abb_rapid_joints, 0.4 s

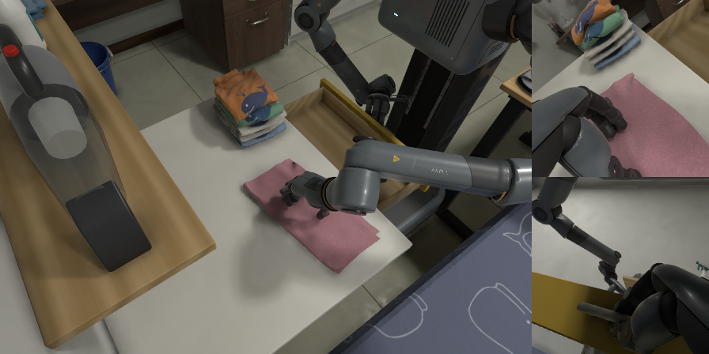R joints 15 36 -117 87 -108 -97 144, 160 -1 670, 72 60 -36, 41 6 91, 0, tips 17 43 122, 24 54 125, 6 50 122, -12 44 119. L joints 43 58 -50 104 94 -60 -42, 540 125 761, -1 -1 -100, -10 99 -1, 52, tips 17 -12 123, 27 -81 125, 6 -81 125, -16 -81 121. Torso joints 548. Base. Camera 879 423 1496, -34 -47 -82, -81 58 0
T_ROB_R: MoveAbsJ [14.5,35.9,-116.9,86.6,-107.6,-97.4,143.8], vmax, fine, tool0;
T_ROB_R: g_MoveTo 0.0;
T_ROB_R: Set_thumb [16.9,42.7,121.7];
T_ROB_R: Set_index [24.1,53.7,125.3];
T_ROB_R: Set_middle [5.6,49.5,121.8];
T_ROB_R: Set_ring [-12.3,44.2,119.1];
T_ROB_L: MoveAbsJ [43.0,57.5,-49.5,103.7,93.9,-60.2,-42.3], vmax, fine, tool0;
T_ROB_L: g_MoveTo 51.9;
T_ROB_L: Set_thumb [16.6,-12.5,123.3];
T_ROB_L: Set_index [26.6,-80.5,124.6];
T_ROB_L: Set_middle [5.6,-81.2,124.6];
T_ROB_L: Set_ring [-15.6,-81.0,121.1];
Set_torso [547.8];
Set_base [0.0,0.0,0.0];

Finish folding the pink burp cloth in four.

T_ROB_R: MoveAbsJ [14.8,36.3,-117.3,87.1,-107.9,-97.1,143.9], vmax, fine, tool0;
T_ROB_R: Set_thumb [21.5,69.2,107.8];
T_ROB_R: Set_index [21.9,32.0,114.9];
T_ROB_R: Set_middle [5.6,47.4,120.0];
T_ROB_R: Set_ring [-12.3,48.5,121.0];
T_ROB_L: MoveAbsJ [42.6,56.9,-49.9,102.7,93.8,-60.1,-43.8], vmax, fine, tool0;
T_ROB_L: g_MoveTo 52.1;
T_ROB_L: Set_thumb [16.7,-12.2,123.3];
T_ROB_L: Set_index [26.4,-80.2,124.6];
T_ROB_L: Set_middle [5.6,-81.3,124.6];
T_ROB_L: Set_ring [-15.5,-81.2,121.1];
